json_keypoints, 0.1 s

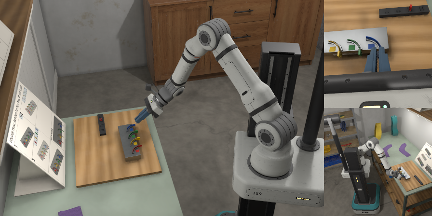R -170 -563 854, 32 -70 -63, -91 -42 0, 4. Base. Camera 1151 -165 1877, -80 -17 -57, -19 98 -4
{"arm": {"points": [-209.2, -478.5, 930.0, -159.7, -558.0, 854.2, -181.1, -567.9, 854.2]}, "base": [0.0, 0.0, 0.000]}

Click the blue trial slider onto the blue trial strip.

{"arm": {"points": [-176.5, -493.9, 936.8, -128.9, -574.5, 861.0, -147.1, -582.7, 861.0]}}
